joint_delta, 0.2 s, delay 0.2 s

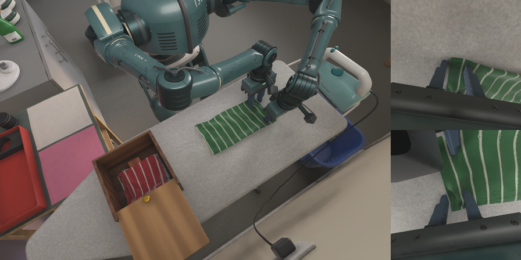R joints 95 -11 -100 85 -93 82 -83, 374 139 133, 15 -3 -99, -2 -100 3, 30. L joints 99 34 -108 93 105 -80 -125, 459 144 133, -16 -3 -99, -1 -100 3, 33. Torso joints 356. Base. Camera 660 -255 813, -40 19 -90, 52 85 -6

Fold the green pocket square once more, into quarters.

R501502492501505513496478 L488495509495506512497474 B500500500
